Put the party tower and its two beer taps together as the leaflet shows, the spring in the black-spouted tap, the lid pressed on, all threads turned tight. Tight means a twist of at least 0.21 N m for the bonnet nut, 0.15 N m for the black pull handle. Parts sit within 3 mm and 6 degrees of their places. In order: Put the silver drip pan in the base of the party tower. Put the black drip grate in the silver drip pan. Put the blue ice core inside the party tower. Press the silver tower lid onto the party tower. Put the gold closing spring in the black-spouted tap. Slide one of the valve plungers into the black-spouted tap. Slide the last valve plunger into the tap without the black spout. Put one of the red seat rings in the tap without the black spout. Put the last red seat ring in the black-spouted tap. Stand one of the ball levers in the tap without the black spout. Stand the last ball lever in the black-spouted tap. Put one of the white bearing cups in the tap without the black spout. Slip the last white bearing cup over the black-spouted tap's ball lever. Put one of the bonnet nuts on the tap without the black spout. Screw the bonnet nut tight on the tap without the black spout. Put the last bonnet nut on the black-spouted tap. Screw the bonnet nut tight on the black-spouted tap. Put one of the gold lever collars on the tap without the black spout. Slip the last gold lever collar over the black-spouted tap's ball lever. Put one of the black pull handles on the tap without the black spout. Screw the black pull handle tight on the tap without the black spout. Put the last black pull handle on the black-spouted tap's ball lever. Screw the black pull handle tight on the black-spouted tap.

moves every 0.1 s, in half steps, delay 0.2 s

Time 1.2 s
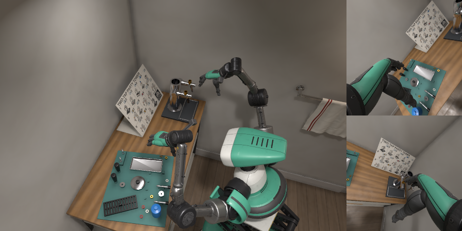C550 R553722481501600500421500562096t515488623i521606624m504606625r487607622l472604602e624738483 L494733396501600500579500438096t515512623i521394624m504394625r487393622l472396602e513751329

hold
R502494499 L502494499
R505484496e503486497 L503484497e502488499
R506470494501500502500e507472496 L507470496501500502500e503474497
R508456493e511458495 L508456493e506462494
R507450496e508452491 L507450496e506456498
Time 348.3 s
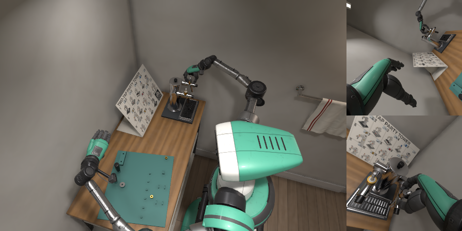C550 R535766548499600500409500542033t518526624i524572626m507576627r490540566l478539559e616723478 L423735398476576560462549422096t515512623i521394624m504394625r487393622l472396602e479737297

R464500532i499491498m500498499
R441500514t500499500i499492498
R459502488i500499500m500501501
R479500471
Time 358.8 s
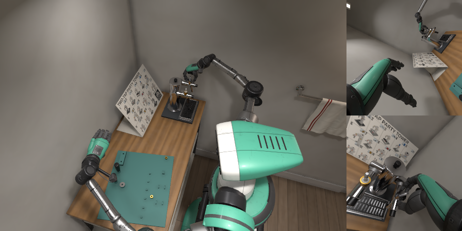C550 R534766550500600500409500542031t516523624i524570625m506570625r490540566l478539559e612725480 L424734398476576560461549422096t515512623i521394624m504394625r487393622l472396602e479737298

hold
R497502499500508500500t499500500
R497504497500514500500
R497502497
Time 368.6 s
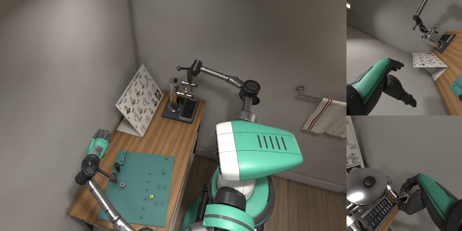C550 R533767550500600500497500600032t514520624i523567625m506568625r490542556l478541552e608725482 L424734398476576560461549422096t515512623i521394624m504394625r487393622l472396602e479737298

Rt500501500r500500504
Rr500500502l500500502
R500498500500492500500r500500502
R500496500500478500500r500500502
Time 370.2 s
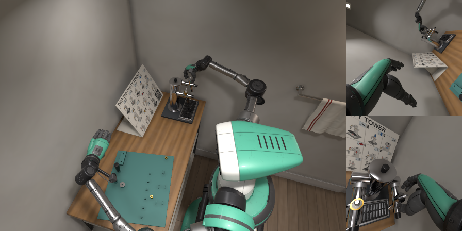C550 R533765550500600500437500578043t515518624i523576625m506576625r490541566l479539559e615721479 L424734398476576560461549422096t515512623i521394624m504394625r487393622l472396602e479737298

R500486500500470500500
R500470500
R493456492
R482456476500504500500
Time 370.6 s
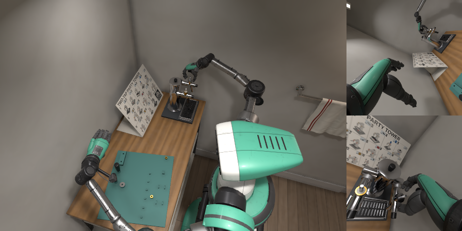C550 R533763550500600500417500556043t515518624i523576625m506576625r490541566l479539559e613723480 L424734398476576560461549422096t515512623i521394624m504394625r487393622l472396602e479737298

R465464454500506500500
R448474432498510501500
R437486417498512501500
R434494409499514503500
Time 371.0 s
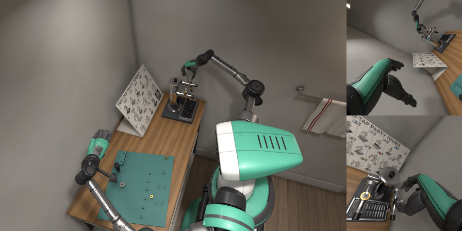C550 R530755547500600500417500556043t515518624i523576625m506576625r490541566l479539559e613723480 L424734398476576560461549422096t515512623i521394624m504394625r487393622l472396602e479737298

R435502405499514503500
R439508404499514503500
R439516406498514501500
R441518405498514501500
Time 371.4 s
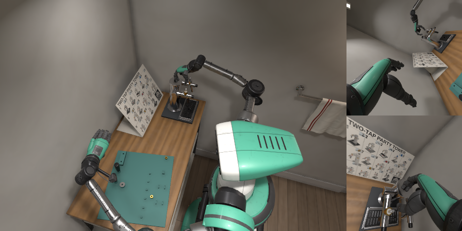C550 R516753528499600500423499564043t515518624i523576625m506576625r490541566l479539559e612722480 L423734398476576560461549422096t515512623i521394624m504394625r487393622l472396602e479737298

R441524405498514501500
R443526404499512503500
R443528404499512503500
R445530404498514501500
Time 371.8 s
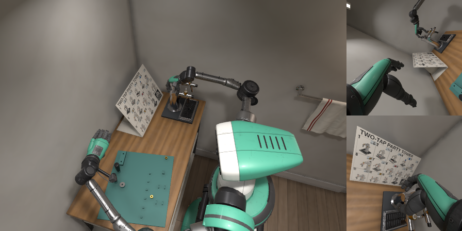C550 R504757508498600499430499571043t515518624i523576625m506576625r490541566l479539559e605727483 L424734398476576560461549422096t515512623i521394624m504394625r487393622l472396602e479737298

R445532404498514501500e419550508
R448534405499514503500
R448534405499512503500
R450538405498512501500
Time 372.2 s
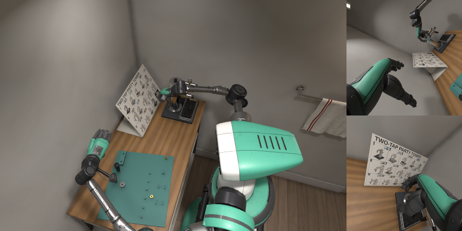C550 R492763489497600499437499578043t515518624i523576625m506576625r490541566l479539559e591737486 L424734398476576560461549422096t515512623i521394624m504394625r487393622l472396602e479737298

R450538405498514501500
R450540405500514500500
R450540405500514500500
R450540407499512503500
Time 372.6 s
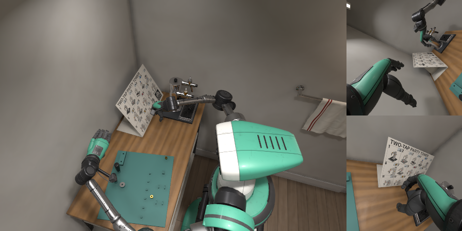C550 R481771469496600498444499583043t515518624i523576625m506576625r490541566l479539559e572747483 L424734398476576560461549422096t515512623i521394624m504394625r487393622l472396602e479737298

R452540406499512503500e416530453
R452542406498514501500
R450540407500514500500
R450540407501512502500
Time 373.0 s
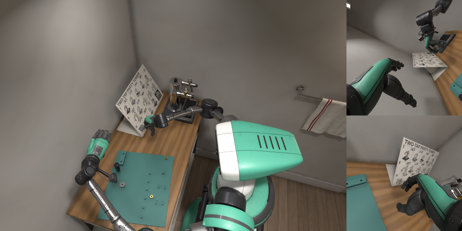C550 R471779450495600498453499588043t515518624i523576625m506576625r490541566l479539559e554755475 L423735398476576560462549422096t515512623i521394624m504394625r487393622l472396602e479737298

R450540407499512503500
R450542407499514503500e434516422
R450542407499514503500e437510417
R450542407499512503500e444508413
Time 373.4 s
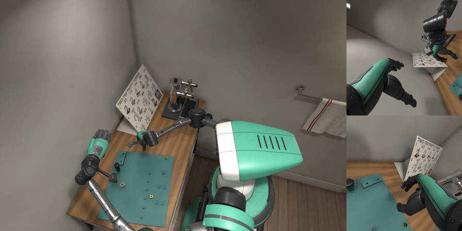C550 R460787431494600498461499592043t515518624i523576625m506576625r490541566l479539559e537761461 L423735398476576560462549422096t515512623i521394624m504394625r487393622l472396602e479737298

R449542409499512503500e448498412
R449544409499514503500e450486407
R448544412499514503500e456486398
R448546412499512503500e459480389
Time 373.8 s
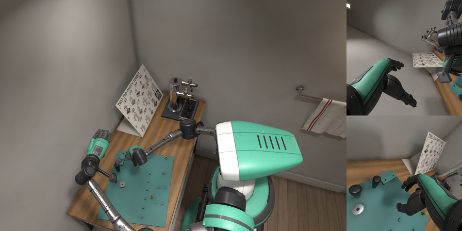C550 R451795414493600498469500595043t515518624i523576625m506576625r490541566l479539559e525762443 L423734398476576560462549422096t515512623i521394624m504394625r487393622l472396602e479737298

R451550421498510501500e467470393
R457550436499510503500e478466400
R471546461e489476424
R486540483e498490459
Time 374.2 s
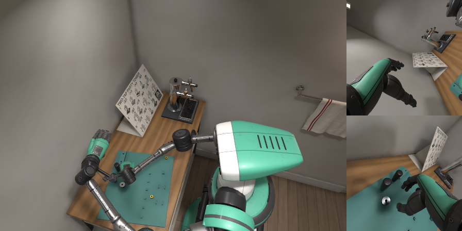C550 R439806394493600499479500598043t515518624i523576625m506576625r490541566l479539559e516757421 L423735398476576560462549422096t515512623i521394624m504394625r487393622l472396602e479737298

R497530499498500501500
R501520502
hold
R500502500
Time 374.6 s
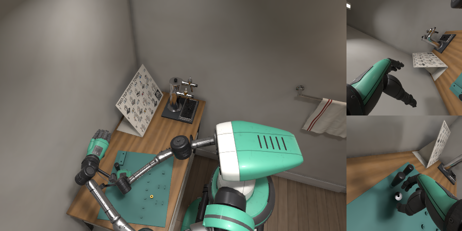C550 R435815389492600499482500598043t515518624i523576625m506576625r490541566l479539559e515754410 L424734398476576560461549422096t515512623i521394624m504394625r487393622l472396602e479737298

hold
hold
hold
hold
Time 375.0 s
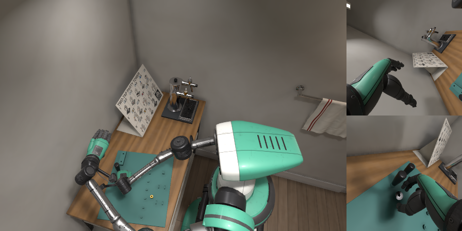C550 R435816389492600498482500598043t515518624i523576625m506576625r490541566l479539559e515755410 L423734398476576560461549422096t515512623i521394624m504394625r487393622l472396602e479737298

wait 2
R498510507
R496520514
R496528514
R499526509
R501524502
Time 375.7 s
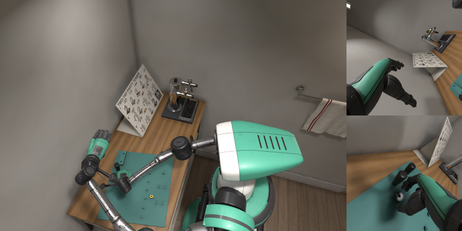C550 R435818390492600498482500598043t515518624i523576625m506576625r490541566l479539559e516755409 L424734398476576560461549422096t515512623i521394624m504394625r487393622l472396602e479737298

R500520500
R500512500
R500504500
hold
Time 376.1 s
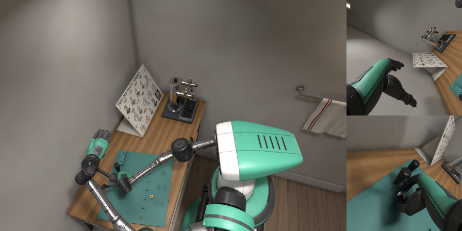C550 R434823391492600498482500598043t515518624i523576625m506576625r490541566l479539559e516757407 L423735398476576560461549422096t515512623i521394624m504394625r487393622l472396602e479737298

hold
Rt500505500i500495500m500495500
hold
Ri500495500
Rt500504500i500495500m500495500
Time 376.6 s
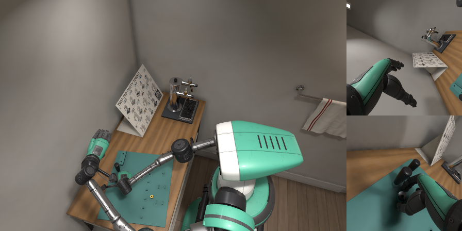C550 R434824391492600499482500598042t515518624i523575625m506575625r490541566l479539559e516757407 L424734398476576560461549422096t515512623i521394624m504394625r487393622l472396602e479737298

Rt500504500i500495500m500495500
Rt500504500i500495500
Rt500504500i500495500m500495500
Rt500499500i500499500m500496500
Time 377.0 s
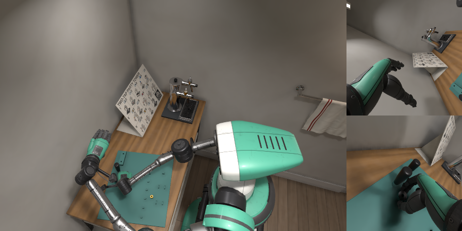C550 R434824391492600498482500598029t515524624i523568625m506568625r490541566l479539559e516757407 L423734398476576560461549422096t515512623i521394624m504394625r487393622l472396602e479737298

Rm500498500
Rt501509498i500496499m500498499r500500499
Rt502518496i499492498m500496498r500500497l500500498
Rt502523494i499489497m499493497
R500492500t501520494m499492497r500500497l501500497
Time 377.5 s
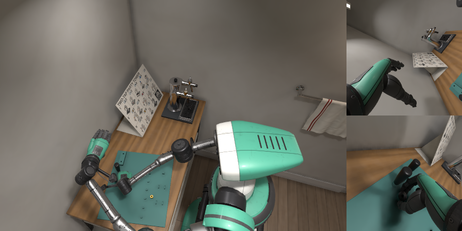C550 R434824391492600498482500598026t515524624i524566626m506565625r490541566l479539559e516757407 L424734398476576560461549422096t515512623i521394624m504394625r487393622l472396602e479737298

R500480500i498488496m500491497r500500497
R500470500t501513497i498490498m500495499l501501498
R500470500t502513497i498490497m500495498r500500497l500500498
R500478500l500500498
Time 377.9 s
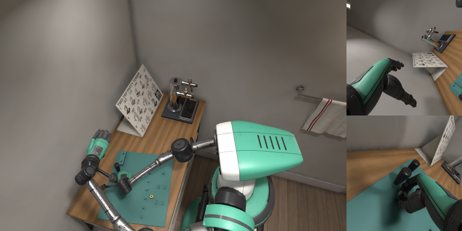C550 R434822391492600498482500598022t514528624i525566626m506564625r490541563l479539556e516757408 L423735398476576560461549422096t515512623i521394624m504394625r487393622l472396602e479737298

R501488502r500500497l500500498
hold
Ri498491498r500501497l500501498
hold
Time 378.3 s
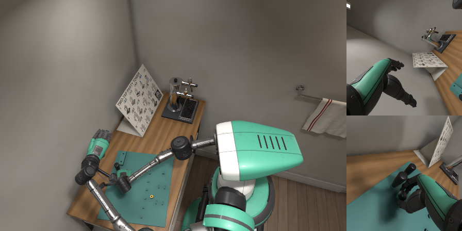C550 R434818391492600498482500598023t515526624i524565625m506564624r490540560l479539554e516756410 L423734398476576560461549422096t515512623i521394624m504394625r487393622l472396602e479737298

hold
Rt502515496r500501499l500501499
hold
hold
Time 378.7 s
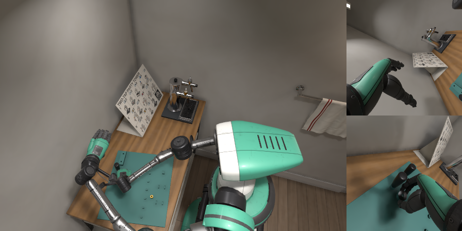C550 R434818392492600498482500598023t515526624i524565626m506564624r490541557l478540552e516755410 L423734398476576560461549422096t515512623i521394624m504394625r487393622l472396602e479737298

R510488518500496500500i499490497r499501499l500501500e497494545
R522476537500490500500e499490590
R538462563500484500500t502516496e509486629
R549452577500480500500t502518495i498489496m500494498
R556444585500478500500t502521494i497488496m500493498
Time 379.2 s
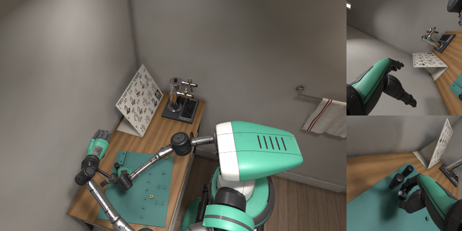C550 R436815395491600498479500598023t515527624i524565626m506564624r490543556l478542551e515755419 L423735398476576560462549422096t515512623i521394624m504394625r487393622l472396602e479738298

R558442585499476498500i497487496
R558440585499476498500
R556440585499476498500e565468608
R556442585499478498500e571464600
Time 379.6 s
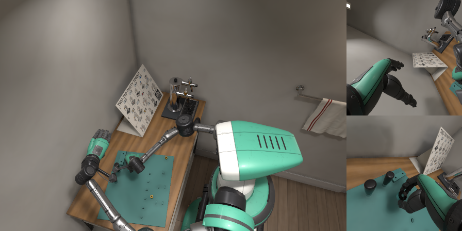C550 R447805411491600497464500593022t515527624i524565625m506564625r489543556l478542551e523752446 L424734398476576560461549422096t515512623i521394624m504394625r487393622l472396602e479738298

R556442585500478500500e578464591
R558444585500476500500e586468582
R558440585501476497500
R557442583501476497500
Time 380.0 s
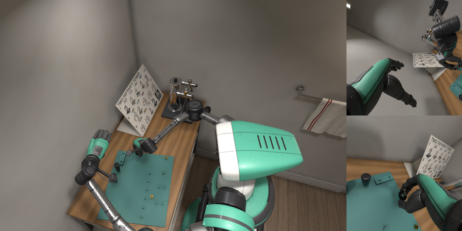C550 R458794428492600495450500587022t515527624i524565626m505564625r489543556l478542551e537745467 L423735398476576560462549422096t515512623i521394624m504394625r487393622l472396602e479738298

R557440583499476498500
R557442583500478500500
R555442583500478500500t502518495i498488496m501494498
R555444583500478500500t502520494i498487496m501493497
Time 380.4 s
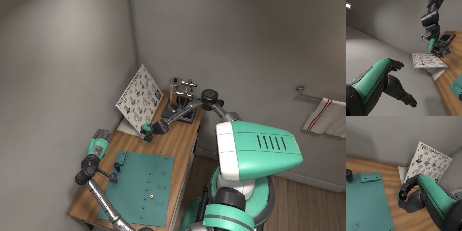C550 R468783443493600495437500578022t515527624i524565626m505564625r489543556l478542551e558739480 L423734398476576560461549422096t515512623i521394624m504394625r487393622l472396602e479738298

R556442585499476498500t502514496i499490497m501496498
R558444585499476498500t502517495i499489497m500495498
R558446585500476500500t502519494i498488496m500493497
R559450584500478500500t502521494i498487496
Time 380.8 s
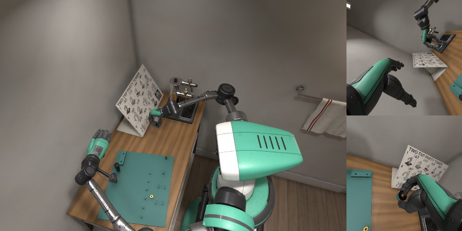C550 R481770462495600493424500565023t515527624i524565626m506564625r489543556l478542551e580734486 L423734398476576560461549422096t515512623i521394624m504394625r487393622l472396602e479738298

R560450586500478500500
R560452586500476500500t503521494
R558454587502476499500
R561458588502476499500
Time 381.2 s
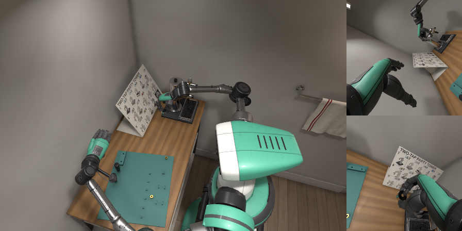C550 R493760479496600492415500552022t514527624i525565626m507564625r489543556l478542551e599731485 L424734398476576560461549422096t515512623i521394624m504394625r487393622l472396602e479738298

R561462590499476498500
R564468591499476498500
R563472589500476500500
R566482591502478499500
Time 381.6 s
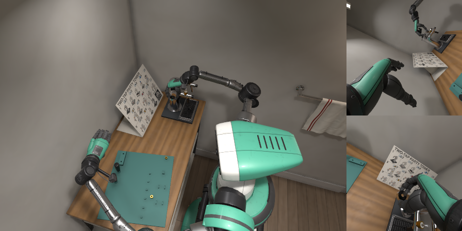C550 R506751497497600492407500537022t514527624i525565626m507564625r489543556l478542551e610729481 L424734398476576560461549422096t515512623i521394624m504394625r487393622l472396602e479738298

R565492589502478499500
R557504577502480499500
R544514560500484500500t504521494i497486496e497508503
R525524534
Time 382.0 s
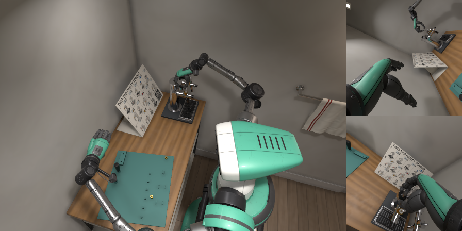C550 R518747514498600491403500523022t514527624i525565626m507564625r489543556l478542551e613728480 L424734398476576560461549422096t515512623i521394624m504394625r487393622l472396602e479738298

R508524512502496499500t504518495i497488496m500494498
R503520501t503514496i497489497m500496499
R499510498
R500504500
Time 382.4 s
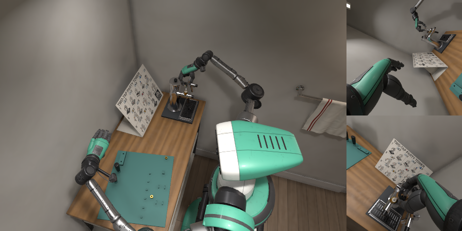C550 R525751524499600491401500514022t515527624i524565626m507564625r489543556l478542551e614729480 L424734398476576560461549422096t515512623i521394624m504394625r487393622l472396602e479737298

hold
hold
hold
hold
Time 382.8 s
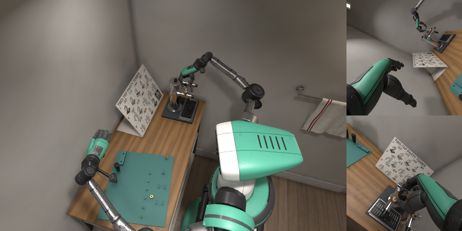C550 R525753524499600492401500513023t516527624i523566626m507564625r489543556l478542551e614729480 L423735398476576560461549422096t515512623i521394624m504394625r487393622l472396602e479737298

hold
R499500498
hold
R501502497
R502502499t500515496
R502502499
R500502500
hold
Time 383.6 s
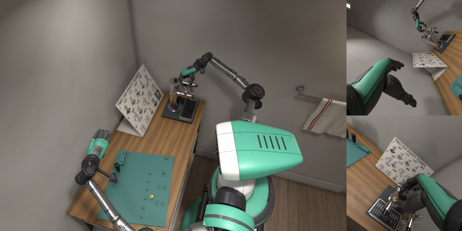C550 R525753524499600492401500514023t516527624i523566626m507564625r489543556l478542551e614729480 L423734398476576560461549422096t515512623i521394624m504394625r487393622l472396602e479737298

hold
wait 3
R501500497
R501504497
R502506499
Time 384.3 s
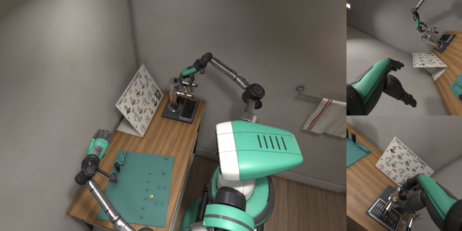C550 R525754524499600492401500514023t515527624i523566626m507565625r489543556l478542551e614729480 L424734398476576560461549422096t515512623i521394624m504394625r487393622l472396602e479737298

R502508499
R502510499
R500512500
R500512500
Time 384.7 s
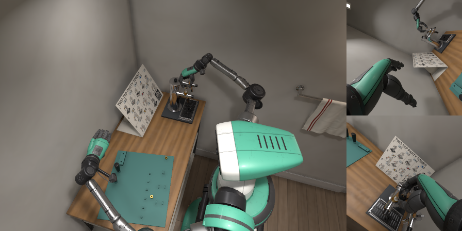C550 R526755524499600492401500514023t515527624i523566626m507565625r489543556l478542551e615729479 L423734398476576560461549422096t515512623i521394624m504394625r487393622l472396602e479737298

R500512500
R500510500
R500510500
R500510500
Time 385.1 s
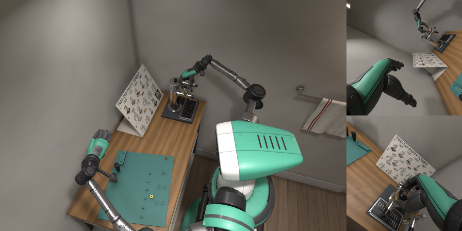C550 R526758524499600492401500514023t515527624i523566626m507565625r489543556l478542551e616729479 L423734398476576560461549422096t515512623i521394624m504394625r487393622l472396602e479737298

R502512499
R502510499
R500510500
R499510498
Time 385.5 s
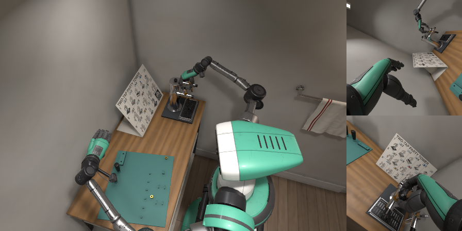C550 R526760524499600492401500514023t515527624i523566626m507565625r489543556l478542551e616729479 L423734398476576560461549422096t515512623i521394624m504394625r487393622l472396602e479737298

R499512498
R500512500
R500508500
R500506500
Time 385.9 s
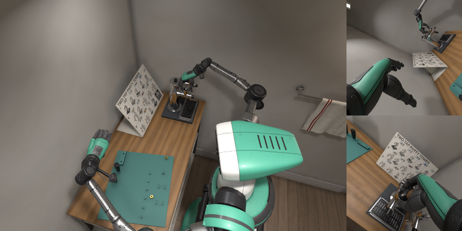C550 R526763524499600492401500514023t515527624i523566626m507565625r489543556l478542551e617729479 L423734398476576560461549422096t515512623i521394624m504394625r487393622l472396602e479737298

hold
R499502498
R501500497
R502502499
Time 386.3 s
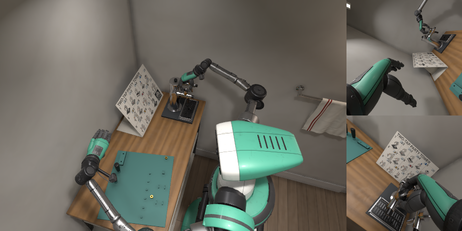C550 R525764524499600492401500514023t515527624i523566626m507565625r489543556l478542551e617729479 L424734398476576560461549422096t515512623i521394624m504394625r487393622l472396602e479737298

R503500501
R501500502
R500500500
R498502501
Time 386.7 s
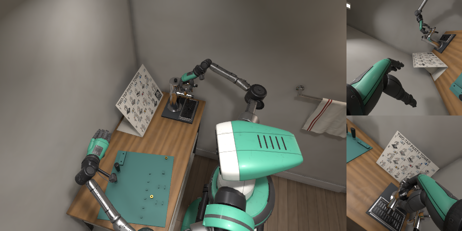C550 R526764524499600492401500514023t515527624i523566626m507565625r489543556l478542551e617729478 L423734398476576560461549422096t515512623i521394624m504394625r487393622l472396602e479737298

R500502500
R499504498
Rt502515496i499488496m499494498
hold
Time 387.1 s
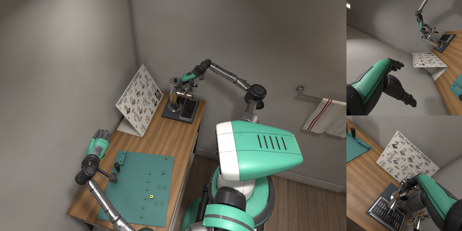C550 R525765524499600492401500514023t515527624i523566626m507565625r489543556l478542551e617729479 L424734398476576560461549422096t515512623i521394624m504394625r487393622l472396602e479737298

hold
Rt501508498i499494498m500498499
R502498499t500501500i499500500m501501500
Rt500499500i499501500m501502500
Rt500499500i499502500m501502500
Rt500498500i500502500m500502500
Rt500497500i500502500m500503500
